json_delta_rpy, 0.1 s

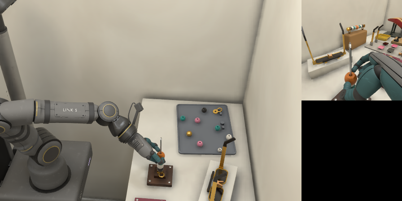R 466 -64 920, 66 26 -71, 37 -93 1, 16, tips 14 19 91, 15 58 92, 6 37 55. Base. Camera 489 -868 1824, -6 76 -65, 100 7 0

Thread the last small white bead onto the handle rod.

{"arm": {"position": {"x": -6.1, "y": -1.6, "z": 3.4}, "grip": 0.19, "middle": {"middle_x": 0.0, "middle_y": -0.1, "middle_z": 1.0}}}
